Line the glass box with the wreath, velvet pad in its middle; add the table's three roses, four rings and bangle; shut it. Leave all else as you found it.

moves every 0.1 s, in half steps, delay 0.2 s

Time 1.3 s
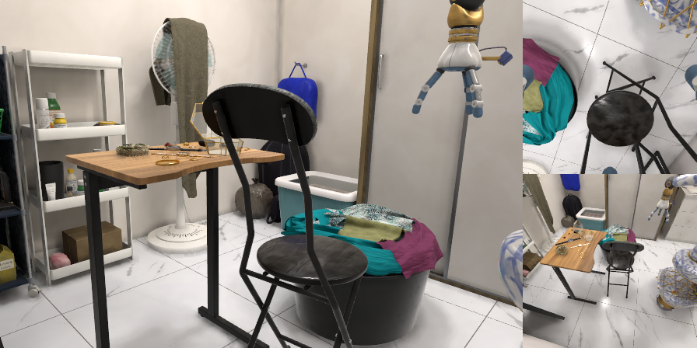C512 R612508484500600501422501437142t500418647i571541647m429541647e634429407

hold
B503499502
B510498506
B520496511
B530495516
B538493520
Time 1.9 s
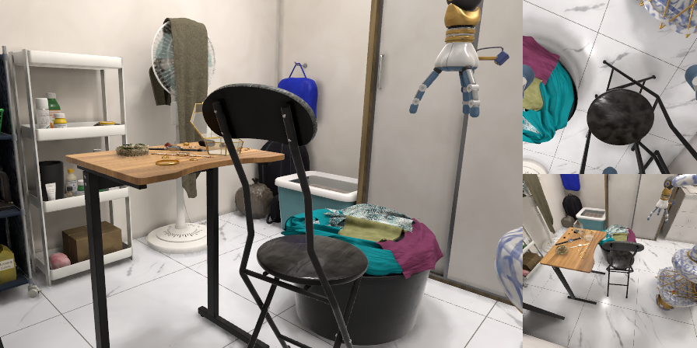C512 R609508487500600501423501436142t500418647i571541647m429541647e631429410

B543493523
B545492525
B546492526
B544492525
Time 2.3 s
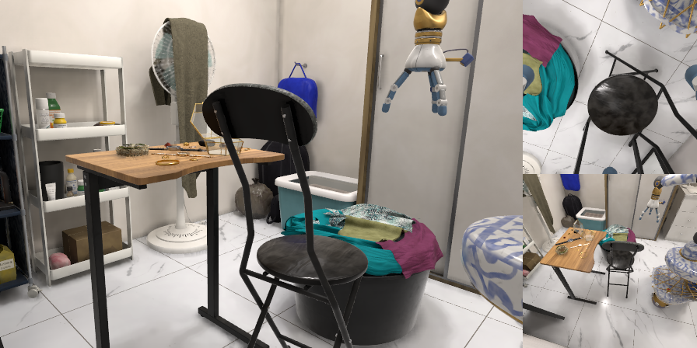C512 R593508500500600501427501431142t500418647i571541647m429541647e620429424

B540493522
B533494518
B524496513
B514498508
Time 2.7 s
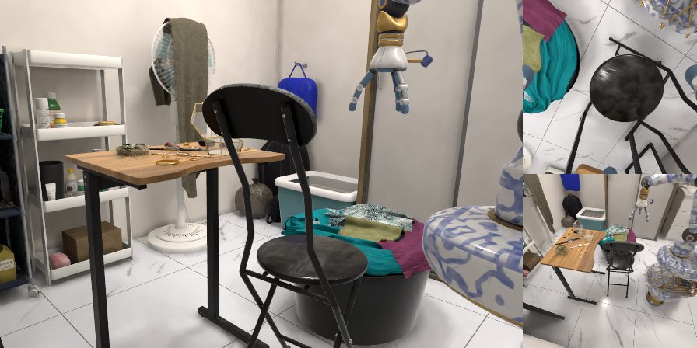C512 R576508511500600501432501427142t500418647i571541647m429541647e609429437

hold
hold
hold
hold
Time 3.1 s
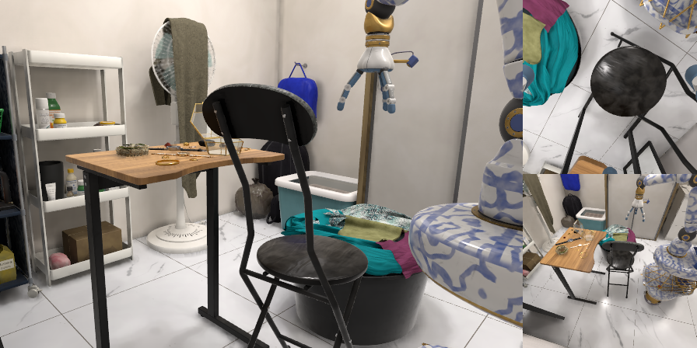C512 R573508512500600501433501426142t500418647i571541647m429541647e606429439

R484512494494492506500t500502500i499499500m501499500
R468528487486482512500t500507500i494497500m506497500
R454542481474470521500t500512500i490494500m510494500
R445550477467460531500t500511500i490495500m510495500
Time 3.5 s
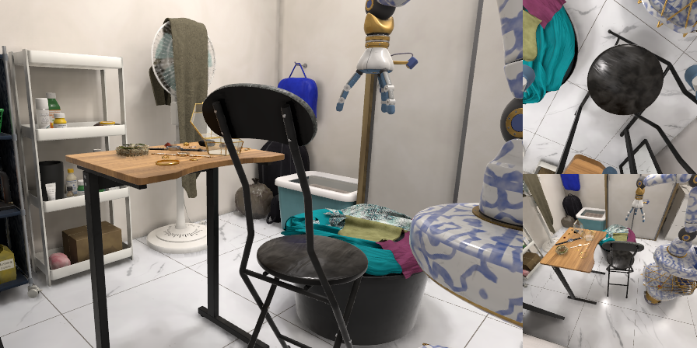C512 R569511511496600496438495422142t500421647i568539647m432539647e605430441

R442554477465454541500t500508499i491495499m509495499
R442554477465452549500t500506500i491495500m509495500
R445550477465452555500t500505500i492495500m508495500
R448548479469454559500t500506500i496497500m504497500
